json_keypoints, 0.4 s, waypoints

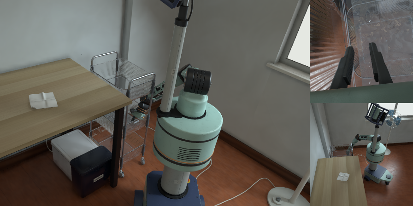R 416 294 353, -40 37 -84, 68 73 0, 26. Camera -1249 315 1636, 84 -8 -53, -1 -99 13
{"arm": {"points": [463.6, 249.5, 454.0, 400.4, 276.7, 353.0, 432.1, 310.6, 353.0]}}

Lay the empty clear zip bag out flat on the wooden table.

{"arm": {"points": [459.6, 250.6, 445.6, 402.0, 278.9, 342.4, 427.7, 306.5, 342.5]}}
